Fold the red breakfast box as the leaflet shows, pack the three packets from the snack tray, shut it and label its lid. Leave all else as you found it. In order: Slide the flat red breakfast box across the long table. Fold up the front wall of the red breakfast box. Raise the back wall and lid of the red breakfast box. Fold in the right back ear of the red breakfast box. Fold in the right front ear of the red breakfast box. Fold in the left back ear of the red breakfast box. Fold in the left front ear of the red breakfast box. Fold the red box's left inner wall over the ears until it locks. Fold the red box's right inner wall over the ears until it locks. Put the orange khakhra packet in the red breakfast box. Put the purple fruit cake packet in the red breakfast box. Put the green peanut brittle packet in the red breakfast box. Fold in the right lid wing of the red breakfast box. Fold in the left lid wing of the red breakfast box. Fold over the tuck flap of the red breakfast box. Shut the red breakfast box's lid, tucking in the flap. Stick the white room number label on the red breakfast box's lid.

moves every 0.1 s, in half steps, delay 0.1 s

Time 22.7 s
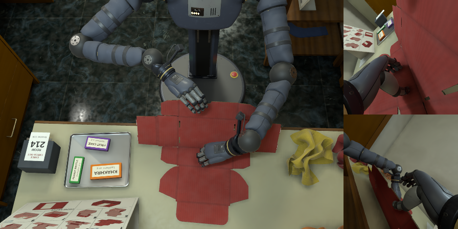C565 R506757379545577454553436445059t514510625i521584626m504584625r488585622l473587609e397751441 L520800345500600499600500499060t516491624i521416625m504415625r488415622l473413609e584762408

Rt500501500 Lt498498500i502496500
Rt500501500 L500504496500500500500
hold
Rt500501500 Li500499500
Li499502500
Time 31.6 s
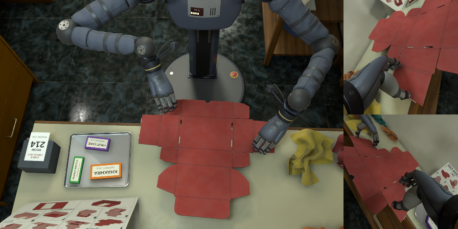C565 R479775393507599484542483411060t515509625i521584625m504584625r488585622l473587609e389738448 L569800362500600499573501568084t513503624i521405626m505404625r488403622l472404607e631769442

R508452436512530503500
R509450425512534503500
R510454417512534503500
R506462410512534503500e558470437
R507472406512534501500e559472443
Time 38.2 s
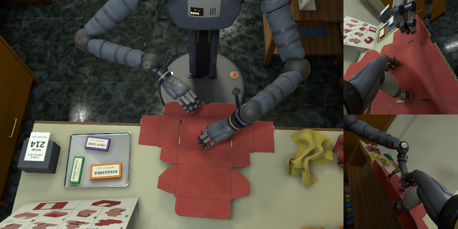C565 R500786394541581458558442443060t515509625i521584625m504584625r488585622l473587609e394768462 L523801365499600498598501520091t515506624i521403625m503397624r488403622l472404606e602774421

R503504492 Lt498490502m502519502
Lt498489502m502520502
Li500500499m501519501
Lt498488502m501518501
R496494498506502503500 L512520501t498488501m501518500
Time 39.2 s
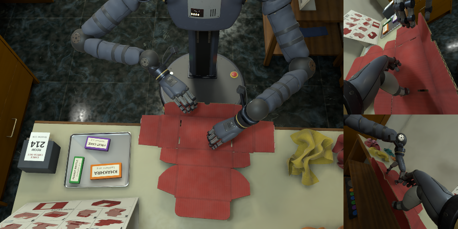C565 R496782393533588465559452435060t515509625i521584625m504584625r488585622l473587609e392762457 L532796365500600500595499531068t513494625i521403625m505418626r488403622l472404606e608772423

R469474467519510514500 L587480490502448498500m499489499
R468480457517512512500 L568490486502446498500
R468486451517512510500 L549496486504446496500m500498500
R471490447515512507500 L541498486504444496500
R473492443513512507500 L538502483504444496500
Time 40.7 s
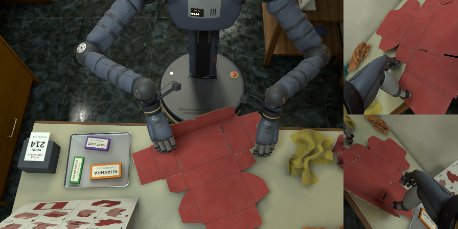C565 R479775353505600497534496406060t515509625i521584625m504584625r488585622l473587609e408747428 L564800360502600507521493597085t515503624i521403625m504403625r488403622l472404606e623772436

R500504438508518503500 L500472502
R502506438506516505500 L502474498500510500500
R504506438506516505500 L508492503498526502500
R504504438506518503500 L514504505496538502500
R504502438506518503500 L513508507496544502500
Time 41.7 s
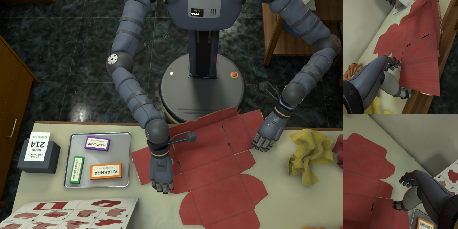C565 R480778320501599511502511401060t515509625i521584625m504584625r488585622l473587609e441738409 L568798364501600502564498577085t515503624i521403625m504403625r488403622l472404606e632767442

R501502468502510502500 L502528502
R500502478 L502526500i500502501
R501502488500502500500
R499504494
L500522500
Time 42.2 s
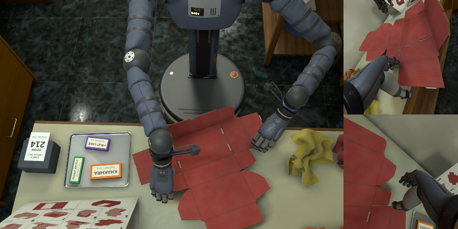C565 R480777313501599513496513401060t515509625i521584625m504584625r488585622l473587609e455733407 L569801365499600498570502571085t516503624i521402625m504403625r488403622l472404606e633767444

Lt499500500i499502501
hold
R498504498500498500500 L500518502
R492510503500492500500 L500506500507498495500i500502500
R485514511500486500500 L498494500507494495500
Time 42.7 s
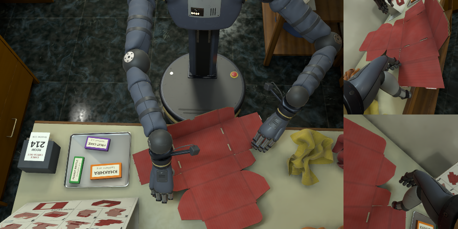C565 R480778313501599513496513401060t515509625i521584625m504584625r488585622l473587609e454733407 L569801365498600498570503571085t515503624i521403626m504403625r488403622l472404606e633768444

R482516516498482500500 L494490497505480494500
R480516522498480500500e440520515 L490490499504470496500
R476518526498476500500 L488492499502466498500i500499500
R471522527496472498500 L488494499502464498500
R471526527496472498500 L488496499502464498500
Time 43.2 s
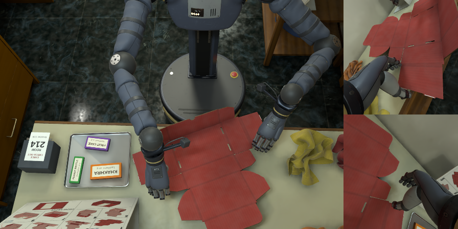C565 R475782318498599511514511402060t515509625i521584625m504584625r488585622l473587609e440739410 L567799364501600502556498583084t515503624i521404626m504403625r488403622l472404606e631768442

R471526527498472498500 L486496497502466498500
R474526526498472500500 L488496499502466500500
R476528524498476500500 L488496499502466500500
R482528518498482498500 L488498499502466498500
R487528513498488498500 L488498497502466498500
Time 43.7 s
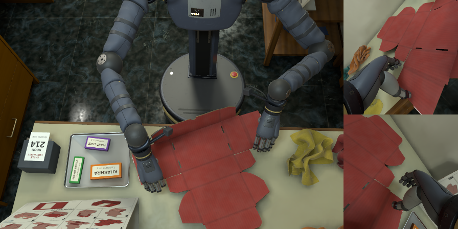C565 R467789325497600507539508408060t515509625i521584625m504584625r488585622l473587609e427746416 L564798364500600504525496597085t515503624i521403626m504403625r488403622l472404606e626772439

R491528509500492500500 L488496497502464498500
R495526506500496500500 L488496499502464500500
R500526502 L488496499502466500500
R500524502 L490500499502470498500
R500522500 L494512499502480498500
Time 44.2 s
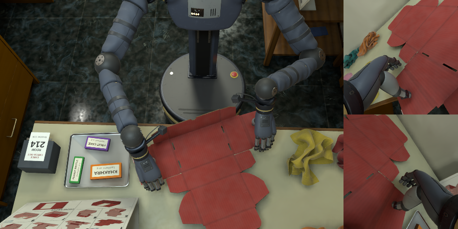C565 R465797327497600506545507411060t515509625i521584625m504584625r488585622l473587609e424751418 L561797363499600506492494599085t515503624i521403626m504403625r488403622l472404606e618776434

R498518502 L496520504500490500500
R497510510 L495514510500496500500
R495502516 L495504514
R494502518 L493500515
R494502518 L495500514
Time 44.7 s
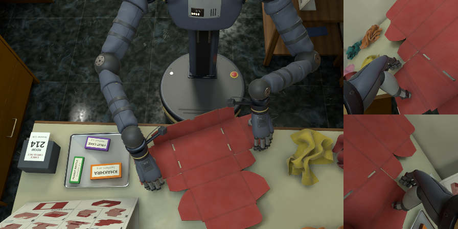C565 R465800329497600506545507411060t515509625i521585625m504584625r488585622l473587609e423753420 L559800365499600507481493598085t515503624i521403626m504403625r488403622l472404606e615778433

R496502518500502500500 L501500508500504500500
R500502524500506500500 L508500503500506500500
R501502532502510500500m500501500 L512500499500510500500
R500502540502512500500i500499500e468500521 L514500497500512500500
R500502546502514500500 L516500497500514500500
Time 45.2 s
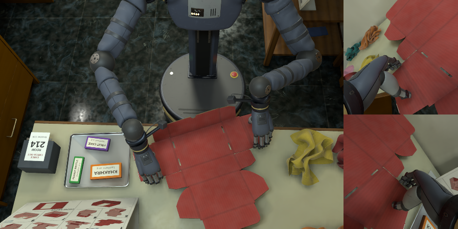C565 R464800335497600506541506409061t515509625i521585625m504584625r488585622l473587609e417755424 L560800367499600507486493599085t515503624i521403626m504403625r488403622l472404606e617778435

R501502550502516500500 L514500497500516500500
R501502552500518500500m500499500 L512500495500516500500
R499502554500518500500 L513500493500516500500
R499502554502516500500 L509500493500518500500
R499502552502516500500t500503499i500497500 L507500495500516500500
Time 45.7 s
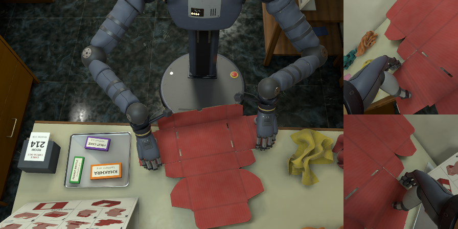C565 R464800349498600506526506404061t515509625i521585625m504585625r488585622l473587609e408756432 L564800365500600507500493600085t515503624i521403626m504403625r488403622l472404606e622775437

R498502548502514500500t500500499i500499500 L505500494500514500500e514486501
R496502542502512500500 L502500496500514500500
R499502536502512500500t500499500i500501500 L500500498500512500500
R499502530502510500500 L498500498500510500500
R500502522502506500500 L498500498500506500500
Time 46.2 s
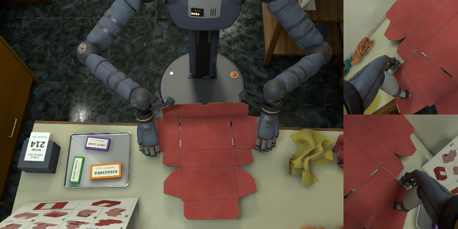C565 R464800361499600506513506401060t515509624i521584625m504585625r488585622l473587609e402757438 L565800364501600507514493599085t515503624i521403626m504403625r488403622l472404606e625772438

R499502514502504500500 L500500498500504500500
hold
R500496500 L500496498
R499480494i499498500 L499482494
R499456488i500499500 L501472492500506500500
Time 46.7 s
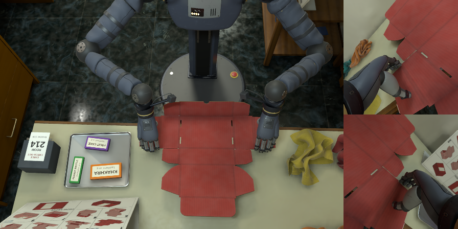C565 R464800364499600507510507401060t515510624i521585625m504585625r488585622l473587609e401758440 L565800364502600507518493598085t515503624i521403626m504403625r488403622l472404606e625772438

R499434484e502468480 L504478496498520502500
R502420482 L512492503498534502500
R507414472 L513502507496542502500
R512424457502502500500 L515504509496546504500
R520452434502506500500 L513506509496548504500
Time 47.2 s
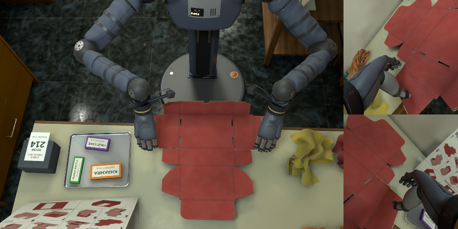C565 R464783360500600507510507401059t515510624i521584625m504584625r488585622l473587609e403750434 L566796363502600504540495592085t515503624i521403626m504403625r488403622l472404606e629768439

R530480416502508500500 L513506507496542502500
R535494409504508500500 L510506505498532502500
R535498409502508500500 L508504503498522502500
R535500409502508502500 L504502502500512500500
R532500411502508502500 L502500502500504500500
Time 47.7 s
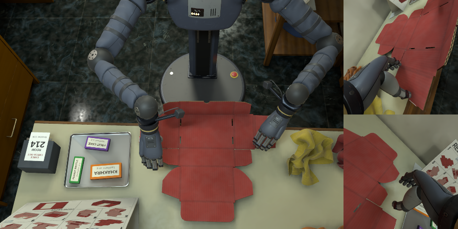C565 R472776338500599511503511401059t515510624i521584625m504584625r488585622l473587609e421745418 L569797365501600501569499573085t515503624i521403626m504403625r488403622l472404606e633765443

R532500413500508500500
R529500420500506500500 L500500500
R524498436500504500500
R516498453500504500500
R506500476
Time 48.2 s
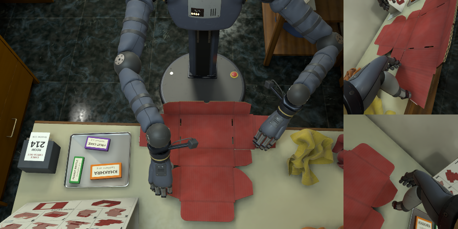C565 R480775316501599514498514401059t515510624i521584625m504584625r488585622l473587609e449735407 L569797365501600501570499571085t515503624i521403626m504403625r488403622l472404606e634765443

R501502492498502502500
hold
hold
hold
hold
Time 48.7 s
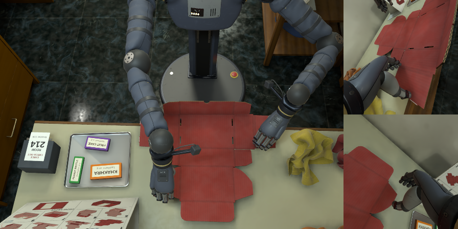C565 R481776313500599513496513401059t515510624i521584625m504584625r488585622l473587609e455732407 L569797365501600501570499571085t515503624i521403626m504403625r488403622l472404606e634765443

R500498502
R500496504
hold
hold
R500500502 L500516502
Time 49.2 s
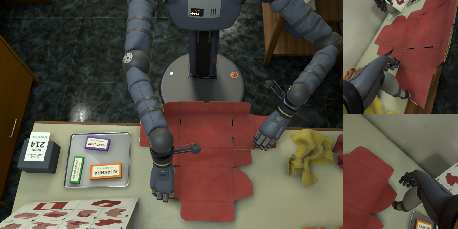C565 R481775314500599513496513401059t515510624i521584625m504584625r488585622l473587609e454733407 L569797365501600501570499571085t515503624i521403626m504403625r488403622l472404606e634765443

L502530504500498500500
L502534504
L502530504
L502528504
Lt501500500m500499501
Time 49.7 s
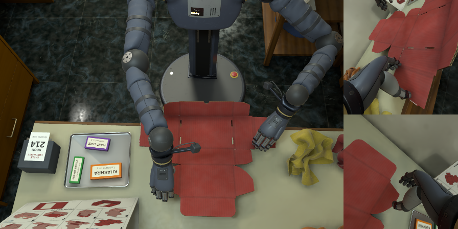C565 R481775314500599513496513401059t515510624i521584625m504584625r488585622l473587609e454733407 L569800366500600499569501572085t514503624i521403626m504404625r488403622l472404606e634767445

hold
L504528502
R500504496 Lm500498502
R503518492
R505536488500498500500 Lt502499501m500497502
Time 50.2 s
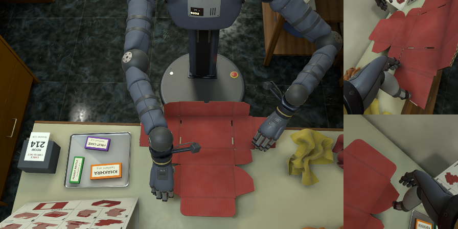C565 R481775314501599513496513401059t515510624i521584625m504584625r488585622l473587609e454733407 L569801365500600499569501572085t514504624i521403626m504404624r488403622l472404606e634767444

R505546488
R503546490
R503542494 Lt502499500
R500542496 Lm500496502
R500542496
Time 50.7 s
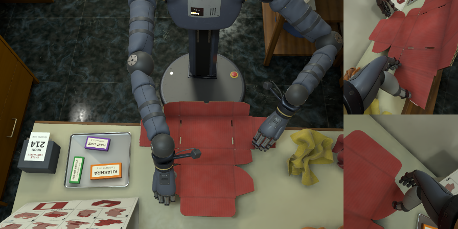C565 R481786313501599513497513401059t515510624i521584625m504584625r488585622l473587609e458737407 L569800365500600498569501572085t515503625i521403626m504404625r488403622l472404606e634767445

R500536498 Lm499496502
R503522506504500500500
R503506516508500501500 Lm499495502
R502490520508500499500e468500501 Lt502498500m499495501
R500480522506500499500
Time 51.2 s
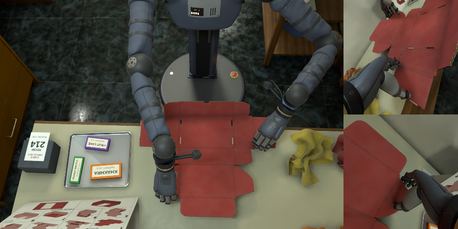C565 R482791316500599516497516401059t515510624i521584625m504584625r488585622l473587609e457741408 L569800365500600498569502572085t515503624i521403626m504404626r488403622l472404606e634767445

R500468520
R500460518500500500500 Lm499495501
R502458520498500502500
R502458522496500502500i500497500 Lt503498501m499494501
R502460524496500500500
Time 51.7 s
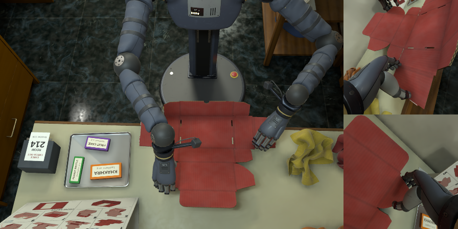C565 R482781323500599515496515401061t515510624i521586625m504584625r488585622l473587609e445740409 L569800366500600498569502572085t514503624i521403626m504404625r488403622l472404606e634767445

R501460528i500496500
R503458536496500500500 L502530502
R504456545494500499500i500496501
R503458555494498499500e448492515 Lm499494501
R504458565494498501500
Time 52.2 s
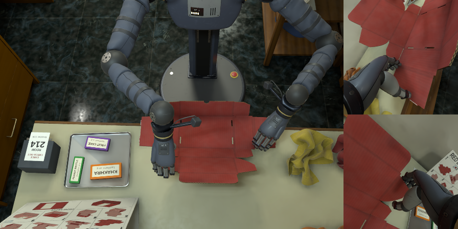C565 R482768333501600510496510401060t515510624i521585625m504584625r488585622l473587609e434740412 L569800366500600498569501572084t514503624i521403626m504404625r488403622l472404606e634767445

R503462573494500501500 Lm499493501
R505470577494500499500 Lt504499500
R505480579494498499500i499497500
R505488581494498499500
R500496582494492501500
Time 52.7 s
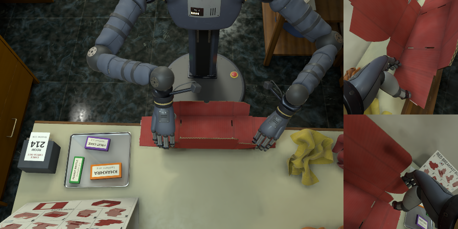C565 R483759355500600501497501400059t515510624i521584626m504584625r488585622l473587609e420740418 L569800366500600498569501572085t515503624i521403626m504404625r488403622l472404606e634767445

R498504582494482501500
R497516580492474499500e446516543 Lt504499501m498493501
R495524580492470499500i500498499e437516552
R493534578492468499500
R493542572492466497500i501499499
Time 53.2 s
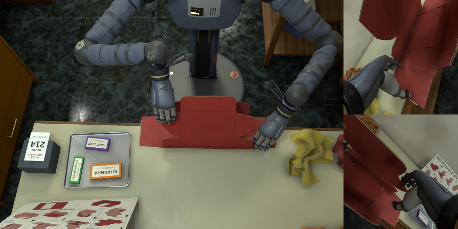C565 R481762378501600492517492402059t515510624i520583625m504584625r488585622l473587609e407744428 L569800366500600498570501572084t514503625i521403626m504404625r488403622l472404606e634767445

R492550566492466497500
R493554560492468497500i501499500
R496550546494474495500 Lm499492501
R497538528496482496500 Lt505500500
R500508496500498500500i500499501
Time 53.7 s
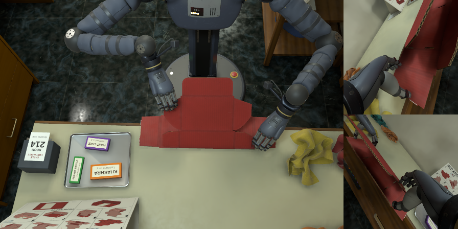C565 R480774394507599485543483411059t515510624i521584625m504584625r488585622l473587609e392750448 L569800366500600498570501572084t514503625i521403626m504404625r488403622l472404606e634767445

R505476468506514503500
R509456443510526503500
R511450429512532503500
R511452421512534503500i499500500
R510458415512534503500
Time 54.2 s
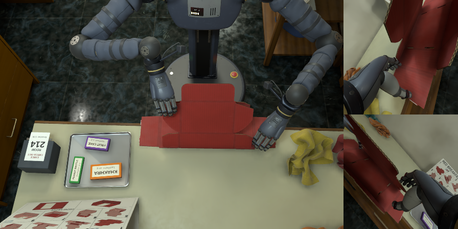C565 R481765383503599490526490404059t515510624i521583626m504584625r488585622l473587609e399749437 L569800366500600498569501572085t516504624i521403626m504403625r488403622l472404606e634767445

R510470409512534503500e560468435
R509480404512532503500 Lt502499500m499492501
R507490406510524503500
R502500412508516501500i501500499 Lt501498500
R499506422506508501500
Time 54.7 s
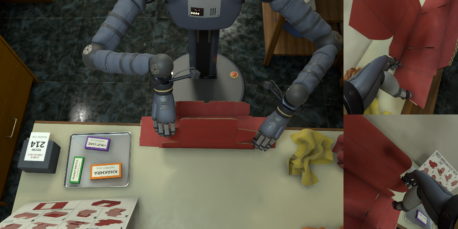C565 R483758360500600501499501400059t515510624i520584626m504584625r488585622l473587609e416741421 L569800366500600498569502572086t517504624i521403626m504403625r488403622l472404606e634767445

R498504430506502501500i500501500 Lt500498501
R498492436504500500500
R495478449500498500500 L502526500t500498501
R480470498494490497500 L502506500t499498500
R463468549486480495500 L494486501506502497500
